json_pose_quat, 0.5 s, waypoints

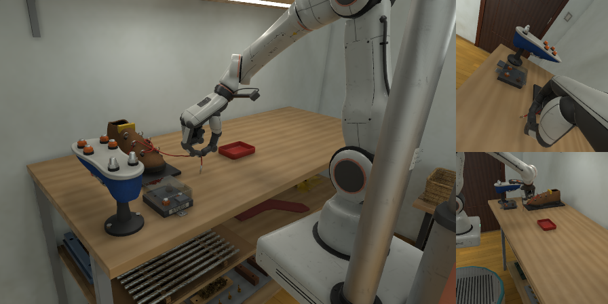R 508 142 71, 1 1 -100, 13 99 1, 0, tips 25 57 155, 26 74 157, 9 62 94, -14 59 84, -31 57 77. Base. Camera -253 597 445, 75 -55 -37, -58 -82 4
{"arm": {"position": [0.508, 0.142, 0.071], "rotation": [0.007, 0.067, 0.998, 0.005], "gripper": 0.000, "thumb": [0.025, 0.057, 0.155], "index": [0.026, 0.074, 0.157], "middle": [0.009, 0.062, 0.094], "ring": [-0.014, 0.059, 0.084], "little": [-0.031, 0.057, 0.077]}, "base": [0.000, 0.000, 0.000]}

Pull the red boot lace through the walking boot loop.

{"arm": {"position": [0.513, 0.137, 0.041], "rotation": [0.006, 0.060, 0.998, 0.005], "thumb": [0.025, 0.059, 0.154], "index": [0.027, 0.071, 0.155], "middle": [0.009, 0.063, 0.096], "ring": [-0.015, 0.059, 0.085], "little": [-0.030, 0.057, 0.077]}}
